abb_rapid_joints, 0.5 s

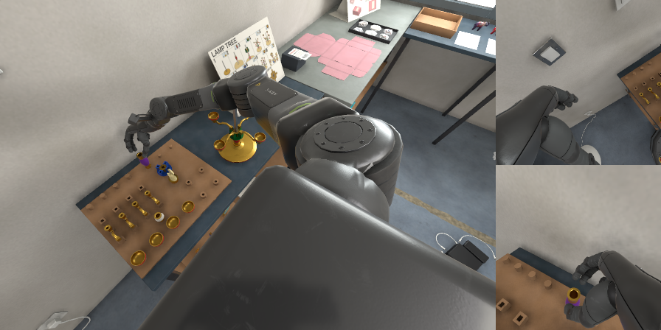R joints 65 36 -90 57 113 -26 1, 616 -191 105, -7 49 -87, 99 13 0, 40, tips 15 19 124, 24 74 125, 6 74 125, -10 40 66, -21 39 60. L joints 101 44 -57 94 83 -115 46, 445 243 541, -26 0 -97, -97 0 26, 96, tips 15 12 123, 21 -106 124, 4 -106 125, -13 -107 122, -28 -104 102. Torso joints 382. Base. Head -55 57. Camera 34 -57 701, 31 -45 -84, -82 -58 0
T_ROB_R: MoveAbsJ [65.5,36.4,-89.8,56.9,112.6,-26.2,1.2], vmax, fine, tool0;
T_ROB_R: g_MoveTo 39.6;
T_ROB_R: Set_thumb [15.3,19.5,124.5];
T_ROB_R: Set_index [23.7,74.1,125.2];
T_ROB_R: Set_middle [6.5,74.1,125.0];
T_ROB_R: Set_ring [-10.1,40.1,66.1];
T_ROB_R: Set_little [-21.3,39.3,59.7];
T_ROB_L: MoveAbsJ [101.5,44.4,-57.4,93.8,83.5,-115.3,45.8], vmax, fine, tool0;
T_ROB_L: g_MoveTo 96.0;
T_ROB_L: Set_thumb [15.0,12.0,123.1];
T_ROB_L: Set_index [21.1,-105.6,124.2];
T_ROB_L: Set_middle [4.0,-106.2,125.3];
T_ROB_L: Set_ring [-12.6,-106.9,121.5];
T_ROB_L: Set_little [-28.1,-104.4,102.2];
Set_torso [381.7];
Set_base [0.0,0.0,0.0];
Set_head [-54.9,57.0];

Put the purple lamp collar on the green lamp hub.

T_ROB_R: MoveAbsJ [62.6,34.4,-87.4,53.4,113.6,-25.9,-2.5], vmax, fine, tool0;
T_ROB_R: g_MoveTo 23.3;
T_ROB_R: Set_thumb [15.4,28.3,124.5];
T_ROB_R: Set_index [23.7,64.9,125.2];
T_ROB_R: Set_middle [6.4,66.6,125.0];
T_ROB_R: Set_ring [-10.1,40.3,65.6];
T_ROB_R: Set_little [-20.6,39.4,59.6];
Set_base [-0.1,-0.1,0.0];
